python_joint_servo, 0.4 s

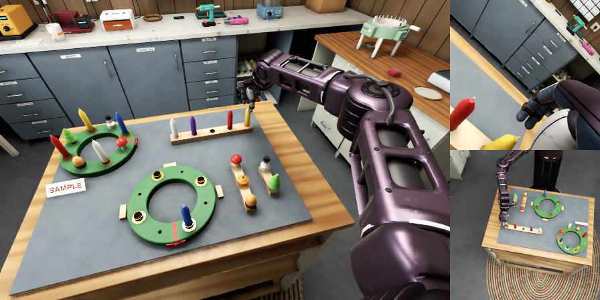R joints 92 43 -100 58 80 -49 26, 674 -308 988, 0 0 -100, 100 -8 0, 34, tips 13 16 104, 20 62 105, 5 62 105, -9 34 55, -18 33 50. Torso joints 674. Base. Head -20 46. Camera 127 -30 1401, 65 -23 -72, -33 -94 0
arm.servo_j([1.604, 0.744, -1.738, 1.015, 1.391, -0.859, 0.456])
arm.gripper.move(0.034)
arm.move_thumb(0.013, 0.016, 0.104)
arm.move_index(0.020, 0.062, 0.105)
arm.move_middle(0.005, 0.062, 0.105)
arm.move_ring(-0.009, 0.034, 0.055)
arm.move_little(-0.018, 0.033, 0.050)
torso.move(0.674)
base.move(0.000, 0.000, 0.000)
head.move(-0.341, 0.803)

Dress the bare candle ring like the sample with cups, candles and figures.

arm.servo_j([1.560, 0.723, -1.788, 0.979, 1.414, -0.783, 0.460])
arm.gripper.move(0.030)
arm.move_thumb(0.013, 0.019, 0.104)
arm.move_index(0.020, 0.060, 0.105)
arm.move_middle(0.005, 0.059, 0.105)
arm.move_little(-0.017, 0.033, 0.050)
